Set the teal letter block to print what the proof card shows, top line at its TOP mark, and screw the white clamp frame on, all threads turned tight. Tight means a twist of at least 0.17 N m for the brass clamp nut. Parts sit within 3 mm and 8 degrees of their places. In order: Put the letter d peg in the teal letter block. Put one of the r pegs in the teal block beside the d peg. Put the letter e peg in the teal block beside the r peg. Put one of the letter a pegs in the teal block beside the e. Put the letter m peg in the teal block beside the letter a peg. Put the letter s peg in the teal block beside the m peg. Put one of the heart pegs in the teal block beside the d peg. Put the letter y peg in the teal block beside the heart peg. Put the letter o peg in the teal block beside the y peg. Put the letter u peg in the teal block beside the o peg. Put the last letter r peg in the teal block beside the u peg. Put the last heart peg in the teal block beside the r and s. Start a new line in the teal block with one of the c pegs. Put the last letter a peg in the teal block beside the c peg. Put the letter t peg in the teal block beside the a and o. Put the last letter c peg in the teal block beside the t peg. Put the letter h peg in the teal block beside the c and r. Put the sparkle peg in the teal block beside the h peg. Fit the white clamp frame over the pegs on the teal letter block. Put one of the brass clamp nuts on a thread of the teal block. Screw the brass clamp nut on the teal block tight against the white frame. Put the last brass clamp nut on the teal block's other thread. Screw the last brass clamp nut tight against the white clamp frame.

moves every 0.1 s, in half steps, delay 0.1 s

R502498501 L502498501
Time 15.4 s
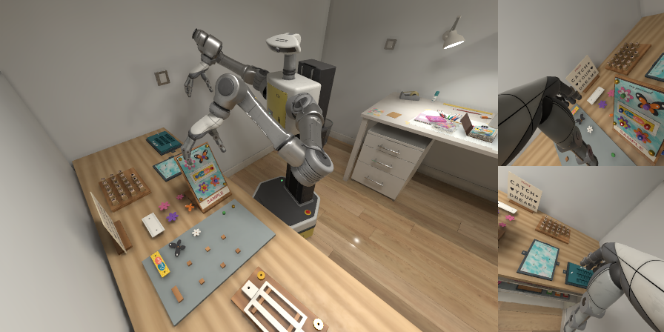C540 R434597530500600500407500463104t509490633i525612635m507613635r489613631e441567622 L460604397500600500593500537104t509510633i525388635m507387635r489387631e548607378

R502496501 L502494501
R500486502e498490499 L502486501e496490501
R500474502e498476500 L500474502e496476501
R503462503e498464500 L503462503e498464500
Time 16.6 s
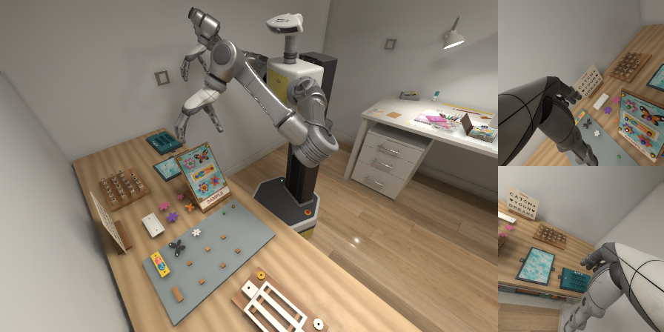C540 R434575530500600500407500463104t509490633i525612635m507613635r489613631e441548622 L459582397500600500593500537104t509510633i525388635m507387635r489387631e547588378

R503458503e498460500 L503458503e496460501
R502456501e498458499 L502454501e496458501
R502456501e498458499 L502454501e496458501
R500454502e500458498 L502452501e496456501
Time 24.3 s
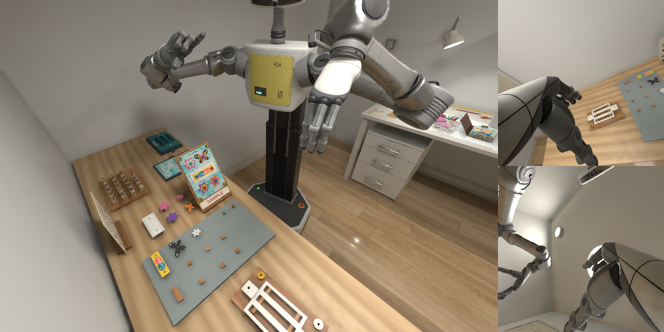C540 R455532418543496410566433534072t509490633i516610635m506547581r490543571e384574529 L536561351500600500554500584104t509510633i525388635m507387635r489387631e619564387

R370592447564556475500
R363598469560558475500
R358602491558558474500e519564537
R357606511557558472500e519554537
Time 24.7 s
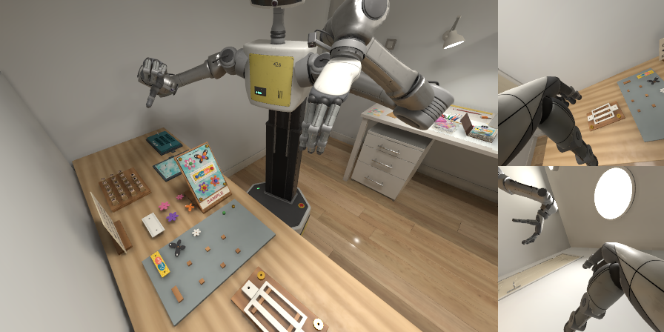C540 R425555407509536407551419473072t509490633i516610635m506547581r490543571e386588537 L536561351500600501554500584104t509510633i525388635m507387635r489387631e619564387

R359608531554560469500e521552536
R368612550550558470500e523552536
R378608568548558470500e523548536
R390604582546556470500e522542534
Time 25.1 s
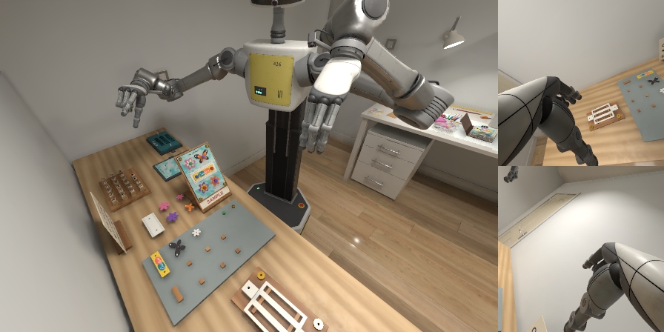C540 R395580415487570430512431429072t509490633i516610635m506547581r490543571e390598547 L536561351500600500554500584104t509510633i525388635m507387635r489387631e619564387

R401598593543554471500e522536532
R415592600541552472500e520530532
R428584603537550475500e519526528
R440574603536546477500e518522524
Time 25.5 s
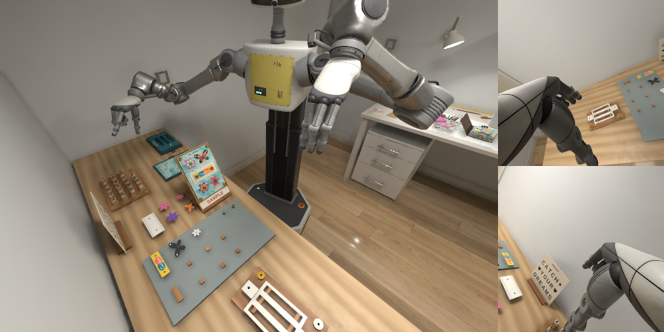C540 R374602436485591460468458415072t509490633i516609635m506547581r490543571e395606556 L536561351500600500554500584104t509510633i525388635m507387635r489387631e619564387

R452564602532542480500e516518523
R463556597528538481500e513514522
R472548589527534483500e512512518
R478538579523530486500e510508514
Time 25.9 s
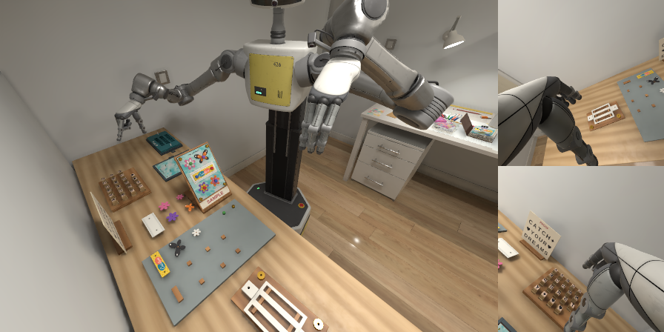C540 R365616458492598484439483423072t509490633i516609635m506547581r490543571e400611563 L536561351500600500554500584104t509510633i525388635m507387635r489387631e619564387

R486530569520526489500e507506513
R491522556517520492500e506504509
R493514541513514495500e503502503
R496508528507510496500
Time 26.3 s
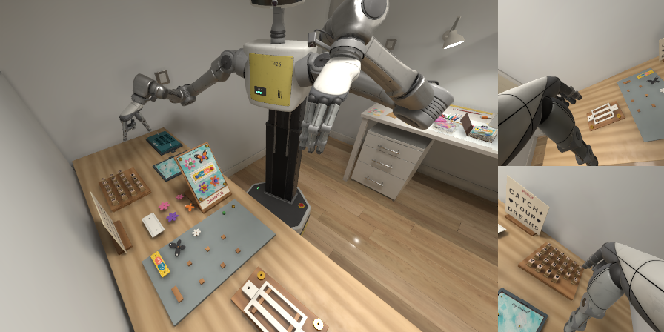C540 R362623472499600497425497433072t509490633i516610635m506547581r490543571e402613567 L536561351500600500554500584104t509510633i525388635m507387635r489387631e619564387

R499502515
R501498506
R503498503502500501500
R502498501
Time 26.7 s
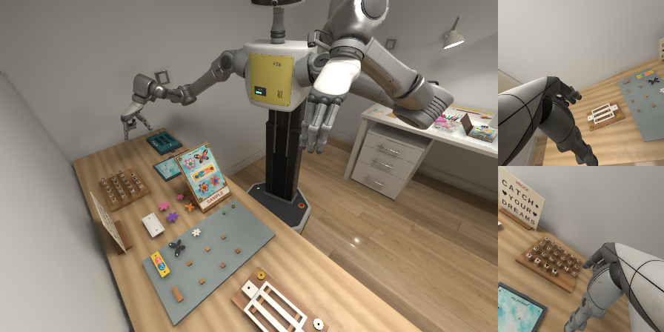C540 R361624475500600499423500436072t509490633i516610635m506547581r490543571e403613568 L536561351500600500554500584104t509510633i525388635m507387635r489387631e619564387

hold
R496500499t501505501i500498501
R486506491t501508501i500494500
R478512485t502511500i500492500
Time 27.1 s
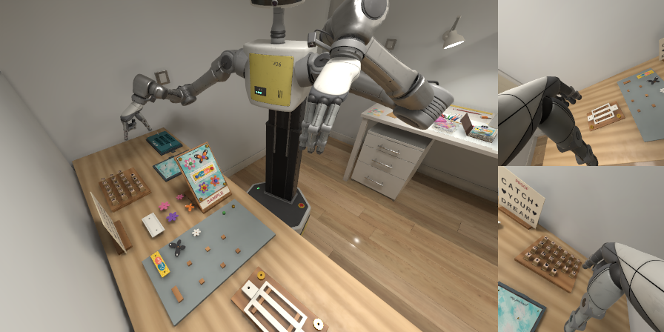C540 R360624474500600500423500436068t509493634i516608636m506547581r490543571e403613568 L536561351500600500554500584104t509510633i525388635m507387635r489387631e619564387

R471518480t502510500i500491500
R464520478500500500500t502510500i500491500
R459520475t502510500i500490500
R458524471t502510500i500490500
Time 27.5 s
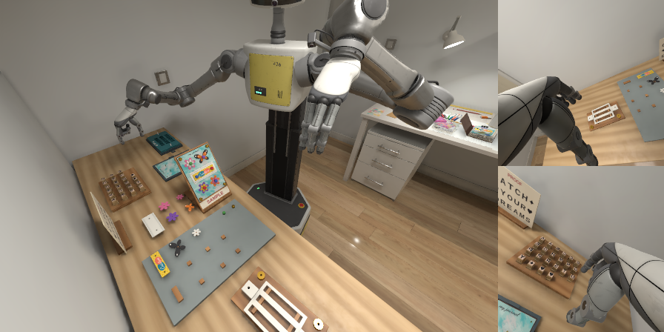C540 R353629470501600501423501436049t511506634i517596636m506547581r490543571e401613563 L536561351500600500554500584104t509510633i525388635m507387635r489387631e619564387

R456524471t502510500i500490500
R456524471t502510500i500489500
R456524471t502509500i500489500
R456524471t501508500i499489500
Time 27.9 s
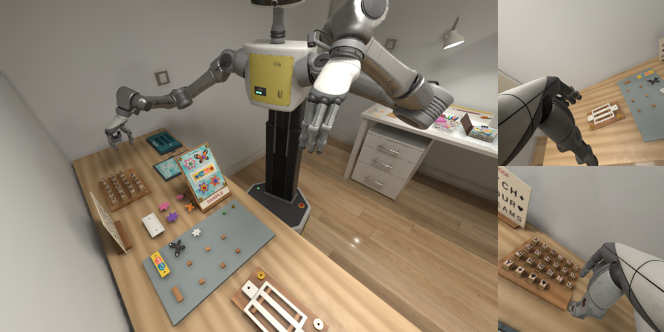C540 R343634463501600501423501436029t513519634i517582636m506547581r490543571e399613555 L536561351500600500554500584104t509510633i525388635m507387635r489387631e619564387

R458524471t501507500i500489499
R458524471t501507500i500494499
R456524471t499499500i500497499
R456524471t500508498i501488497m500500498r500501499
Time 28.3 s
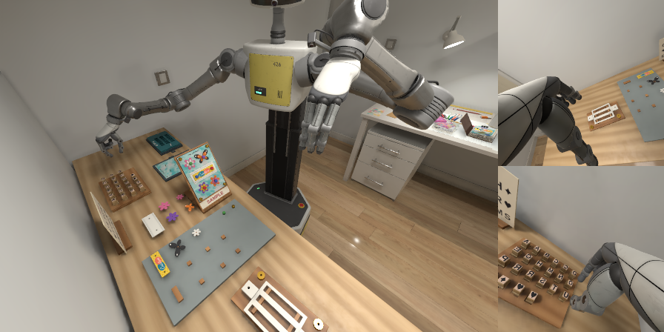C540 R333640456501600501423501436015t515527634i517571635m506547580r490543571e398613546 L536561351500600500554500584104t509510633i525388635m507387635r489387631e619564387

R456526471t500501500i500499500m500501500r500501500
R458526471t500503500i499500501
R458526471t500501501i499504502
R461526472t500505499i500496499
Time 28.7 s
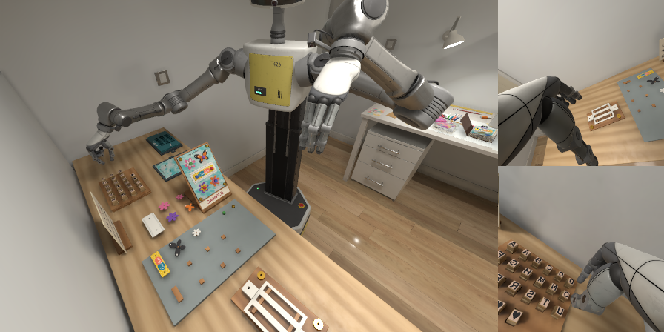C540 R323646449501600501423501436012t515530634i516569635m506547580r490544571e396611535 L536561351500600500554500584104t509510633i525388635m507387635r489387631e619564387

R463526476t501516496i502483495m500500497r500500497
R471528480t500500501i500501500m500499500r500499500
R478526485m500500501
R486526491m500500502
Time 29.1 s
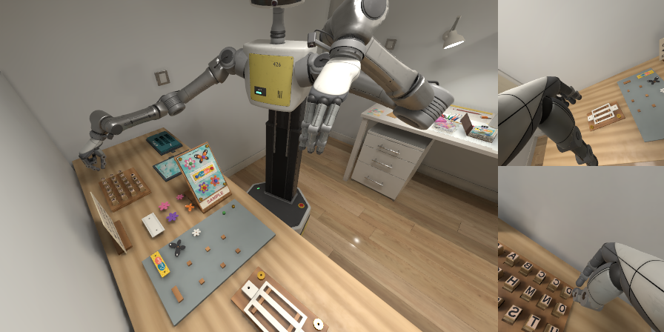C540 R315653444501600501423501436002t516537633i517563634m506547579r490543570e396608524 L536561351500600500554500584104t509510633i525388635m507387635r489387631e619564387

R495526495
R500524500
R500520502
R502518501500498500500
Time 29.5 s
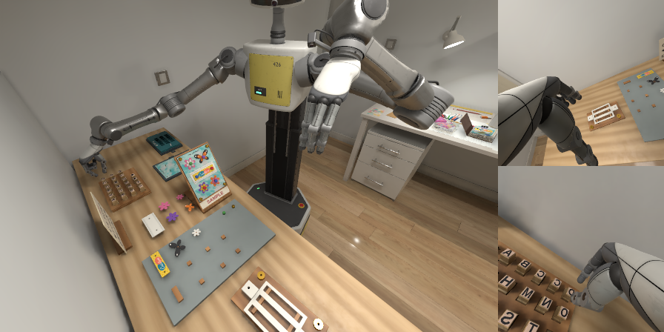C540 R314659443500600500423500436010t515532635i517569635m507547581r490543571e397609520 L536561351500600500554500584104t509510633i525388635m507387635r489387631e619564387

R502516501
R502510501
hold
hold
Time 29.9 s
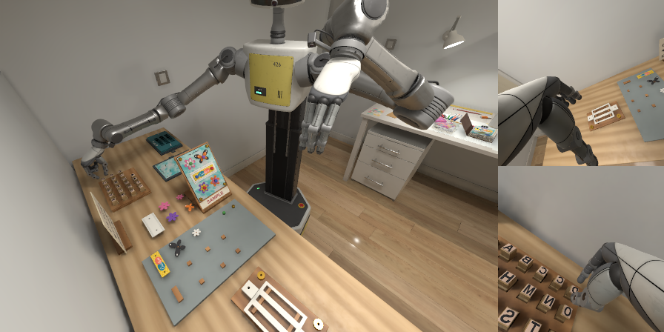C540 R314662443501600501424501435010t515532635i517569635m507547581r490543571e398609519 L536561351500600500554500584104t509510633i525388635m507387635r489387631e619564387

hold
hold
hold
R503496503
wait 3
R500506500500502500500
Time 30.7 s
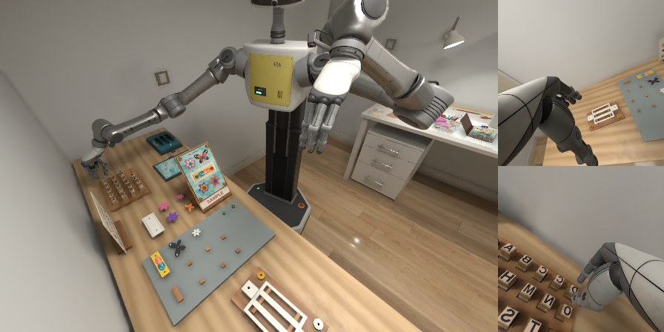C540 R314662443500600501424501435010t515532635i517569635m507547581r490543571e398609519 L536561351500600500554500584104t509510633i525388635m507387635r489387631e619564387

R496516501
R498518500500502500500
R500516502t501504499i499500500
R502516501t501507500i500497501
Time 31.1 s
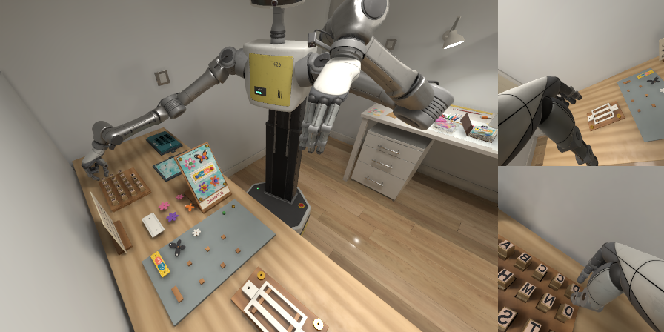C540 R313665443501600501423501436010t515532635i517569635m507547581r490543571e398609517 L536561351500600500554500584104t509510633i525388635m507387635r489387631e619564387

R503516503
R502508501i501495500
Rt500503499i500496499
Rt501507497i501492497m500500498r500501498
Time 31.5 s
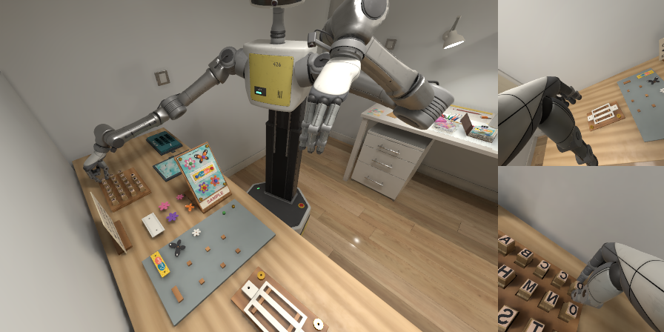C540 R313668443501600501423501436004t516536635i517567636m507547580r490543571e399610516 L536561351500600500554500584104t509510633i525388635m507387635r489387631e619564387

Rt501510496i501490496m500500496r500500497
Rt501511497r500500497
R502494501t501512497i502490497m500500497r500500497
R503476503t501512496m500500497r500500497
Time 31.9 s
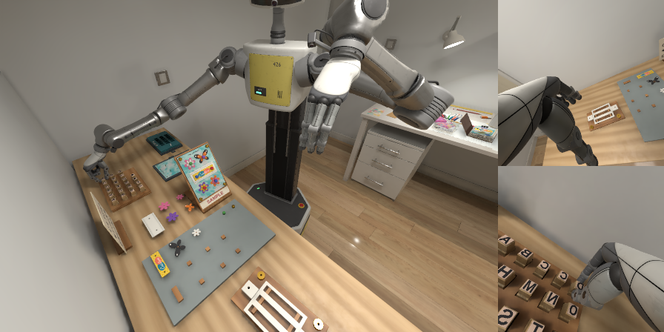C540 R313668443501600501423501436003t516537634i517565635m507548577r490543568e399610516 L536561351500600500554500584104t509510633i525388635m507387635r489387631e619564387

R503456505t501511496m500500497r500500497
R511442522t501511497m500500497r500500497
R519440545t501510497m500500497r500501497
R530458573
